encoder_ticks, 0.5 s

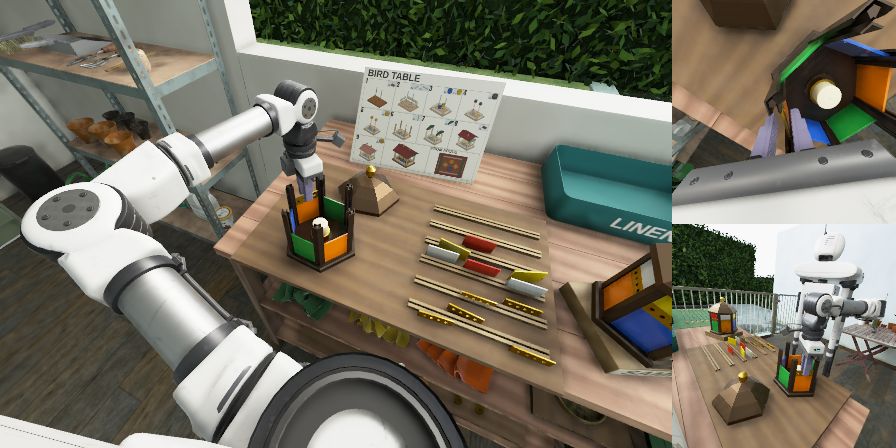R joints -71 101 87 99 79 91 20, 721 178 129, 0 0 -100, -76 -65 0, 20. Torso joints 639. Base. Camera 247 14 577, 65 12 -75, 18 -98 0
1242,3200,3041,3179,2942,3082,2278,20,639,0,0,2048

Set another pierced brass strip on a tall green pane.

1233,3255,2955,3269,2863,3124,2254,20,639,0,0,2048
